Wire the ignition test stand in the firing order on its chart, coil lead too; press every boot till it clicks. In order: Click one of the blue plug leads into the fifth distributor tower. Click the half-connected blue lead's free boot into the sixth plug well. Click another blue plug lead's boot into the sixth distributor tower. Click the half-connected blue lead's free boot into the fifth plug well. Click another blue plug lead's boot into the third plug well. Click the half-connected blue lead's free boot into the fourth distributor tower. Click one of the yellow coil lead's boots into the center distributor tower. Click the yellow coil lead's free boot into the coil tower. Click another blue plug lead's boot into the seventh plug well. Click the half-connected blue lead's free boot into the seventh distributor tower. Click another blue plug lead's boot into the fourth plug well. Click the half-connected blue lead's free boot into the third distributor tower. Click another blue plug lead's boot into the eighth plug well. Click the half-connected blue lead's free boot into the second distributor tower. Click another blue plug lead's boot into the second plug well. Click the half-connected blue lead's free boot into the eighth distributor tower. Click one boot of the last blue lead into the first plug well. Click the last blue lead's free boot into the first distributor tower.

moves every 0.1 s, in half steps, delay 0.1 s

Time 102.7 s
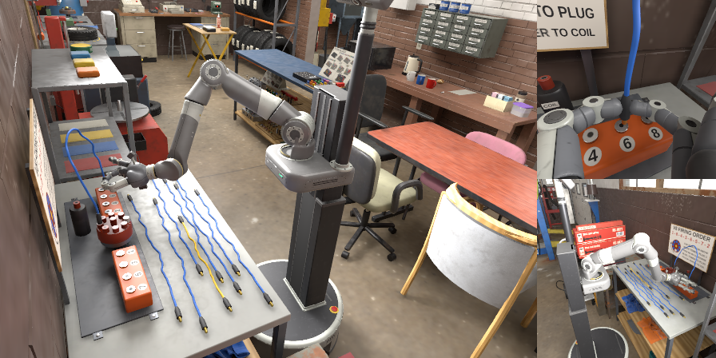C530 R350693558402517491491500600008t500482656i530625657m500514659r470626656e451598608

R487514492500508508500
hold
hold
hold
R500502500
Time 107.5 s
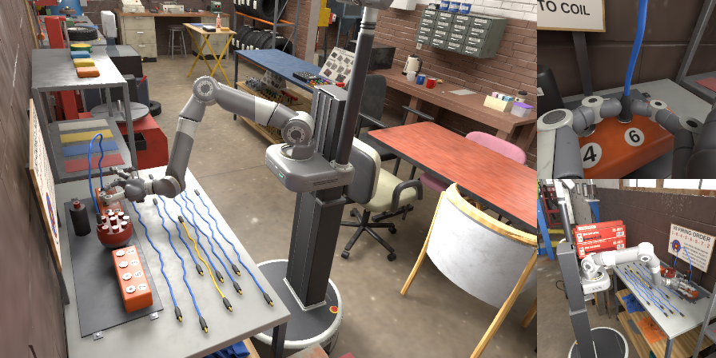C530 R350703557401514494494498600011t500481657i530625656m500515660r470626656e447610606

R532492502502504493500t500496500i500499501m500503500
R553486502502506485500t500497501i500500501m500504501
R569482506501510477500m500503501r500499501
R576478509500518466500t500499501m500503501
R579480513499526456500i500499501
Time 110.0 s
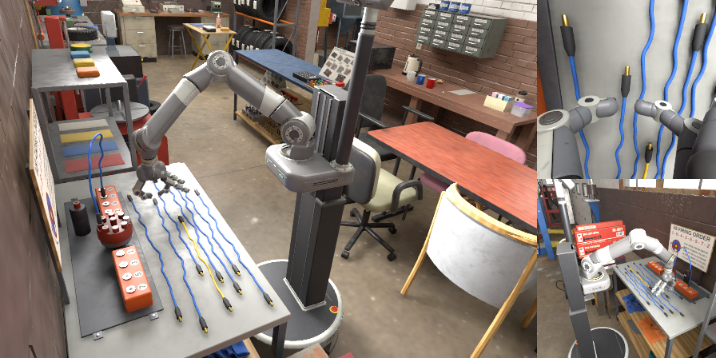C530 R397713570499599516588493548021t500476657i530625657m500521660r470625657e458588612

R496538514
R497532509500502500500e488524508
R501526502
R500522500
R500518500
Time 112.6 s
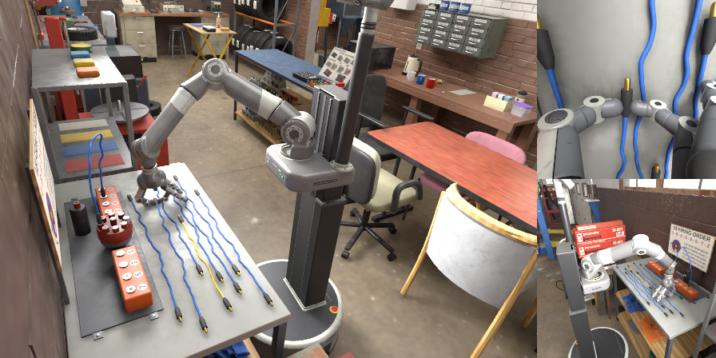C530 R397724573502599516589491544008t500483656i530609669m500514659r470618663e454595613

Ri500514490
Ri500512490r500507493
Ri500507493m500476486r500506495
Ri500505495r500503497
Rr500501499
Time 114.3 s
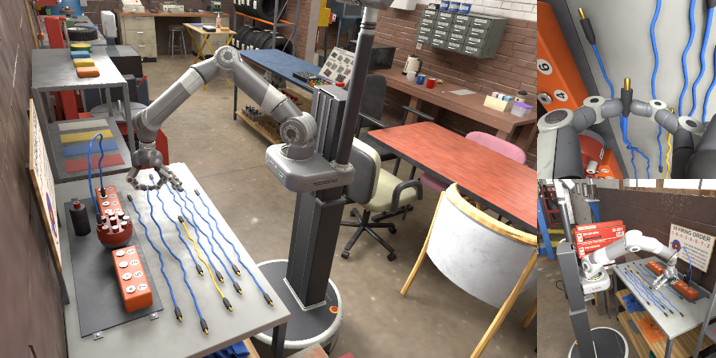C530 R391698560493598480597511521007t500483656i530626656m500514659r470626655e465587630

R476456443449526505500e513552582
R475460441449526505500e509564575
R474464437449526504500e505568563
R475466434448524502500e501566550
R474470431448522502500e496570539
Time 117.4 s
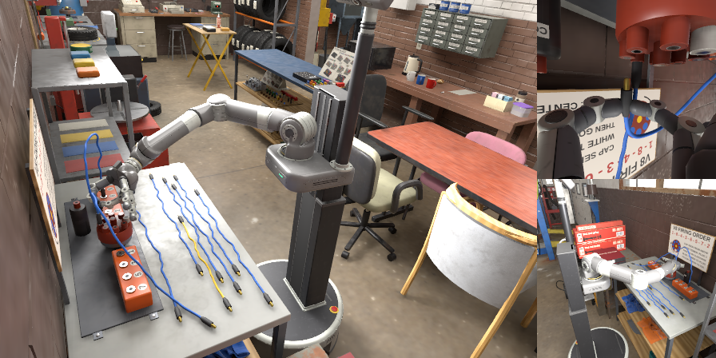C530 R369682505462534414591500460007t500483656i530626656m500514659r470626655e455638641

R499518504487500504500
R497522505487500504500
R501520502489500504500
R502516499
R500512500
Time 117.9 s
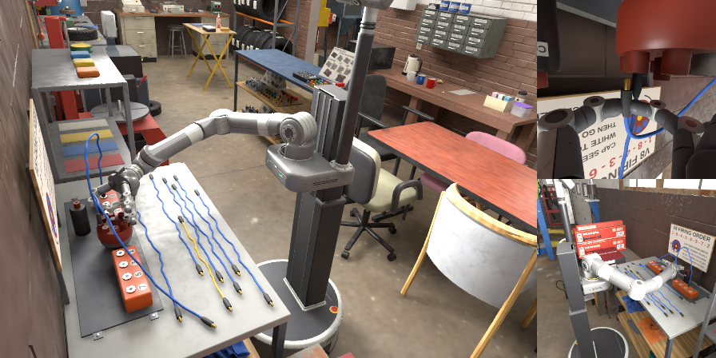C530 R369687506461524411592499460007t500483656i530626656m500514659r470626655e459657643

R500508500
R500510500
R500508500
R500506500
R501506502
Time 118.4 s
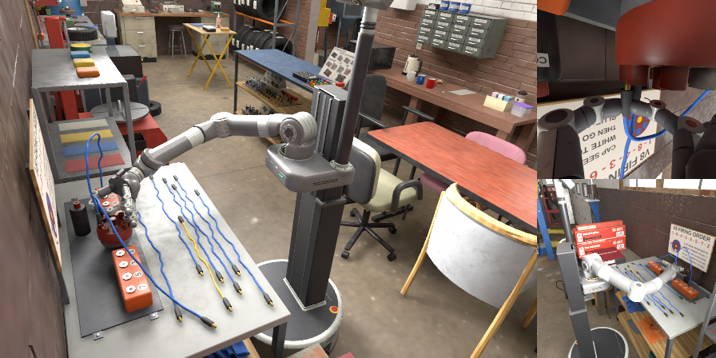C530 R369688506461524411591499460007t500483656i530626656m500514659r470626655e459659642

R501506502
R501506502
hold
hold
hold
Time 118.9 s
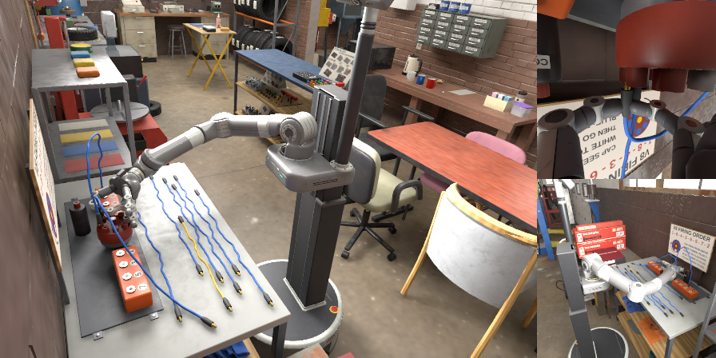C530 R369689506461524411591499460007t500483656i530626656m500514659r470626655e459659643

R498506501
R501510502
R501516504
R501522504
R501524502
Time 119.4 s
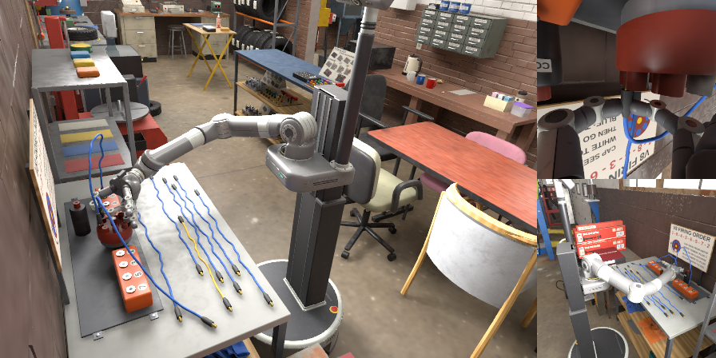C530 R369690507461524411591499460007t500483656i530626656m500514659r470626655e460661643

R500526500
R499528498
R500522500
hold
R497514499
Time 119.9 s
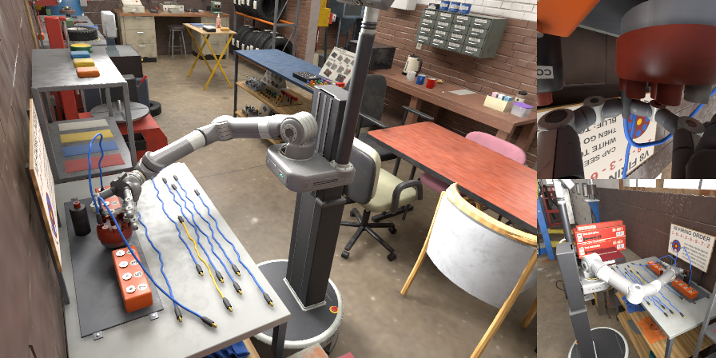C530 R369692507461524411591499459008t500483656i530626656m500514659r470626655e460663643

R497506499
R497504499
hold
hold
R500502500t500507497m500487494
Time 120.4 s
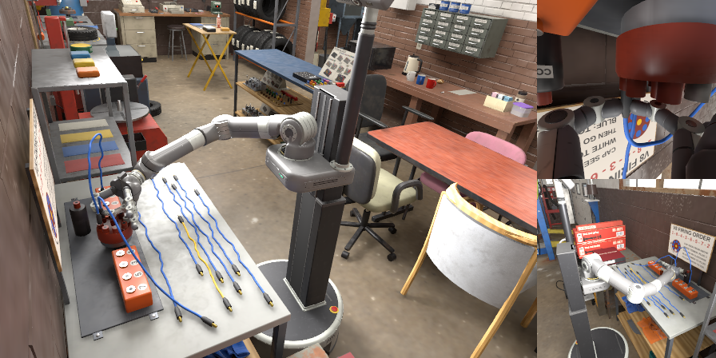C530 R369691507461524411591499460008t500483656i530626656m500514659r470626655e460662643

Rt500500499m500499500
R501500502t500499500m500501500
R501498504502500499500t500497500m500502500
R506494513510500499500t500497499m500503499
R513486527518500496500t500495500m500504499
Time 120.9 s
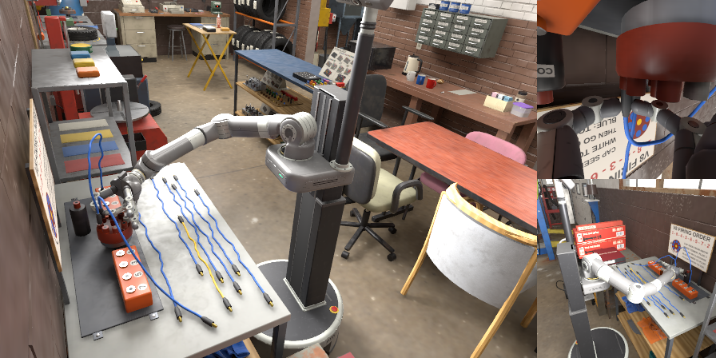C530 R370691508461527412591500460013t500480657i530626656m500517660r470626655e460657644

R522476537522500495500t500497501i500499501m500504500r500499501
R534472540523498495500t500498501
R549470531525494494500t500499501
R564470518527490493500
R583474491530484495500
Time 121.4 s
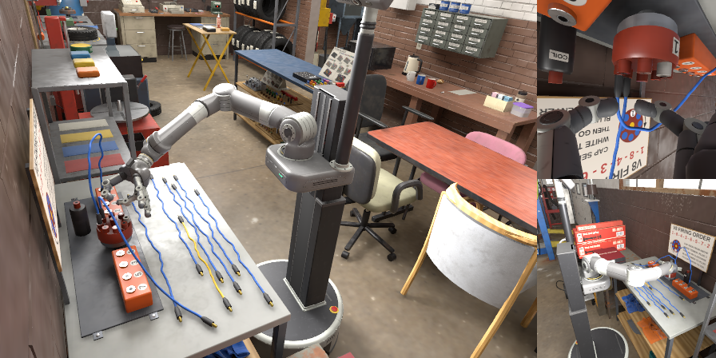C530 R381684517466547419593504463020t500477657i530625656m500521660r470625656e462621649

R600480464532478494500
R604490444532474494500
R602496432530470495500
R597502423528466495500
R594504420528464495500
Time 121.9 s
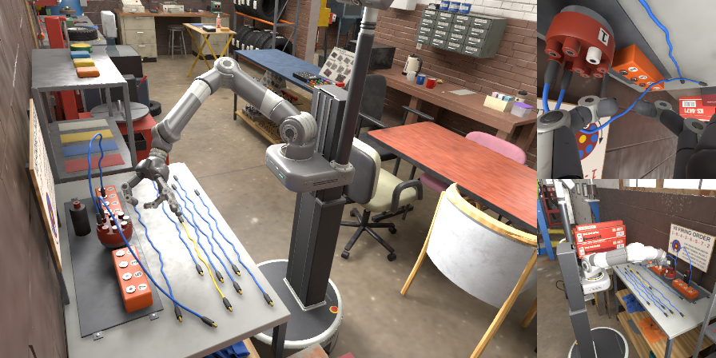C530 R409682503487570430599507489021t500477658i530625656m500521660r470625656e461596632

R593508416526462496500
R592510412524462497500
R587512412522464497500
R587514412522462497500e469518394
R587518412523462499500e471528389
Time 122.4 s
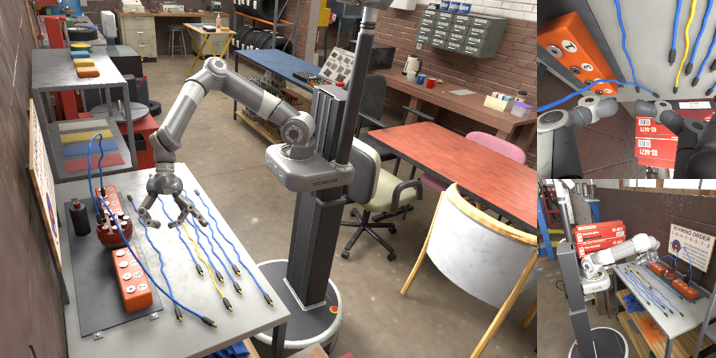C530 R434686479511584447597503526021t500477658i530625656m500521660r470625656e452595605

R583520411521462502500
R582522409520462502500
R582526407518462503500
R577530406518464505500
R576536407519464507500
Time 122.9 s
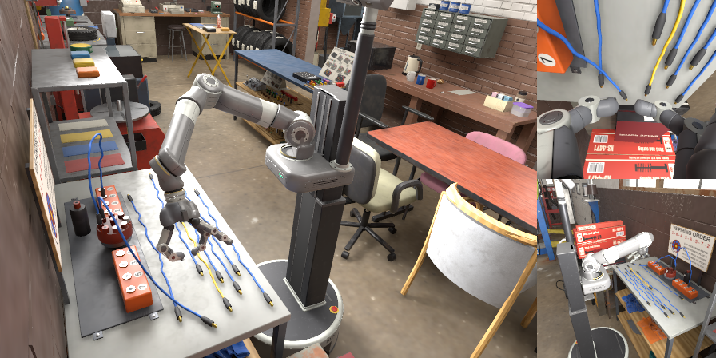C530 R457693454525592471581496559021t500477658i530625656m500521660r470625656e451603569

R573542406516462512500e531562358
R565548408515464514500e534588370
R547554422515468514500e546584385
R530556436511472515500
R511554455509480514500
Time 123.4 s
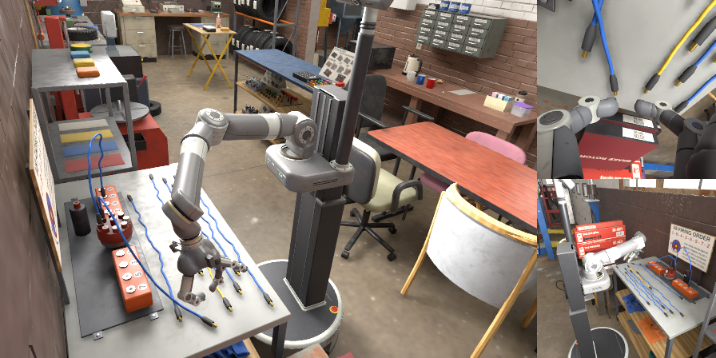C530 R472707432521598494557493582021t500477658i530625656m500521660r470625656e462622533

R498546473506486513500
R494526487502492508500
hold
hold
hold
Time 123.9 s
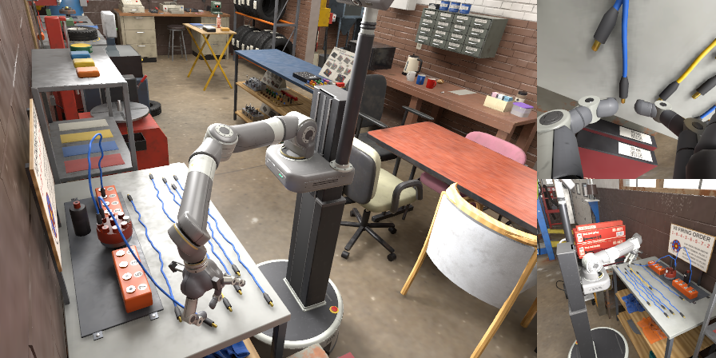C530 R472713428516599499552493585021t500477658i530625656m500521660r470625656e468626526

hold
hold
R496518501
R492534502
R494538502
R498530501
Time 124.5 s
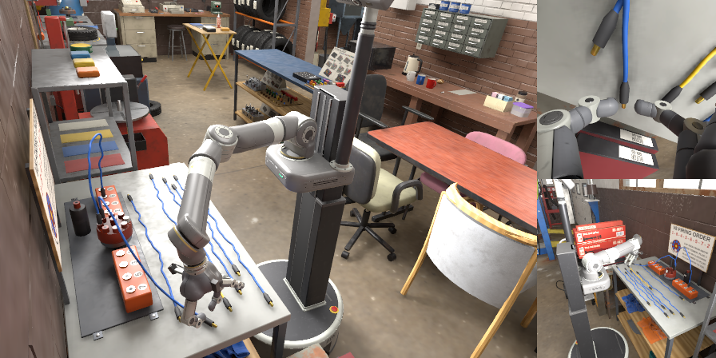C530 R471718428516599499552493585021t500477658i530625656m500521660r470625656e468629525

R500524500
R498520501
R498516501
R500512500
R502506499
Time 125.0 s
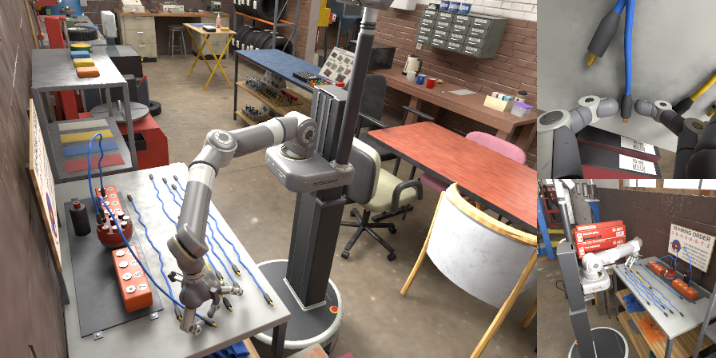C530 R470724428516599499552493585021t500477657i530625656m500521660r470625656e468632525

Rt500499501
R503504501
hold
R503504501t500503501m500496500
Rt500504501
Rt500504501m500495500
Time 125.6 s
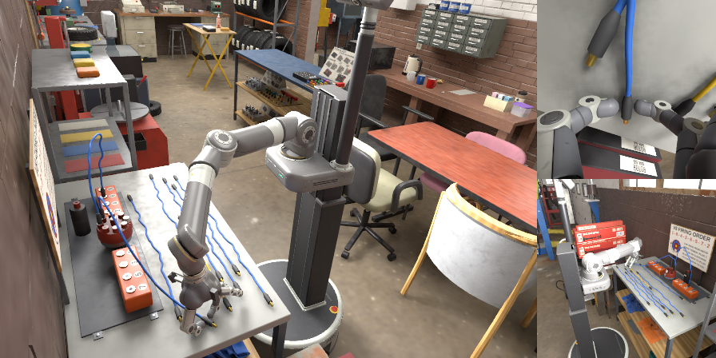C530 R470724428515599498552494585016t500479657i530625656m500518660r470625656e468632525

R503504501t500503501m500495500
Rt500503501m500499500
Rt500503498i500497503m500492496r500497503
Rt500508495i500495505m500484490r500495505
Rt500512492i500493506m500477485r500493506
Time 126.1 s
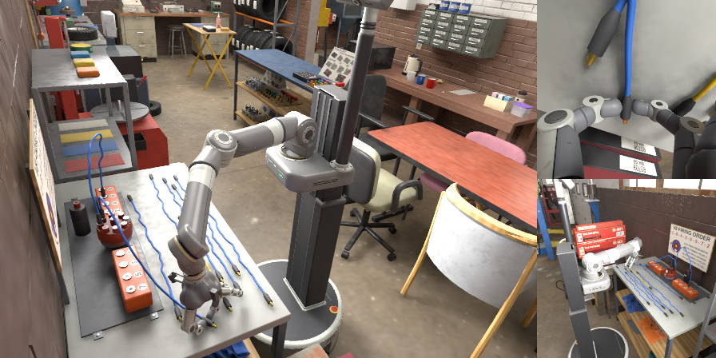C530 R470724428515599498552493585009t500482656i530623659m500515659r470623658e468632525

Ri500492506r500492506
R499502503t500513493i500492506m500477487r500492506
Ri500492506r500492506
Rt500514493i500492505r500492505
Ri500492505m500477486r500492505
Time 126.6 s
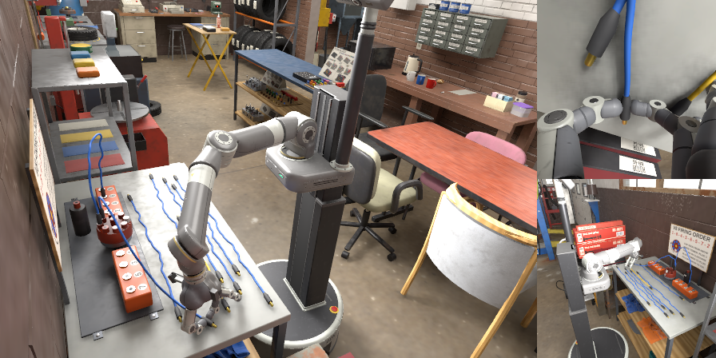C530 R470724428515599499552493585008t500483656i530614665m500514659r470610668e468632525

Ri500492505r500492505
Ri500499501m500476486r500499500
Ri500513489r500514490
Rr500514490
Ri500513489r500514490
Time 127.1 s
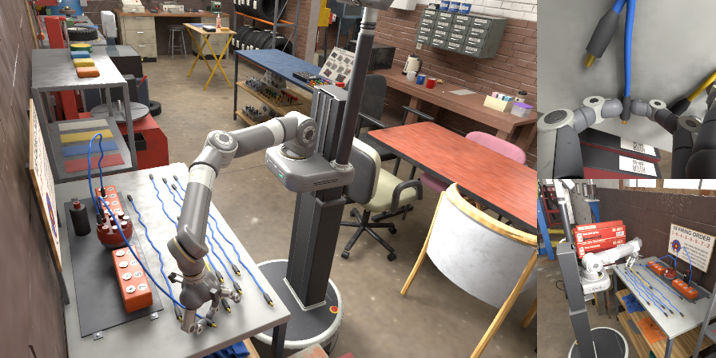C530 R470724428516599499552493585008t500483656i530622659m500514659r470615664e468632525

Ri500506495r500509493
Ri500501499r500507494
Ri500498502m500476485r500505496
R502504499
hold
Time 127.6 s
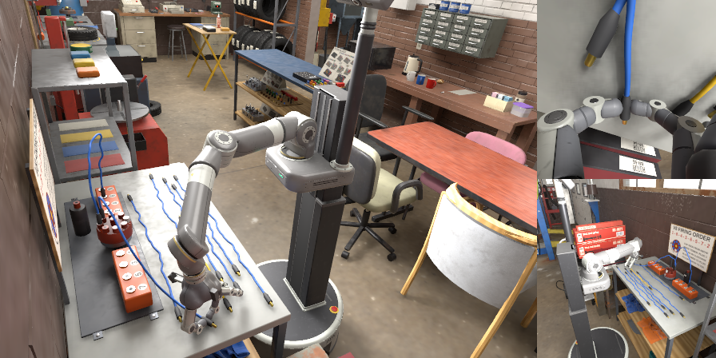C530 R470724428515599499552493585008t500483656i530626655m500514659r470627655e468632525

hold
R500476500501498502500
R500446500501496502500
R500414500499494504500
R499398503498490507500
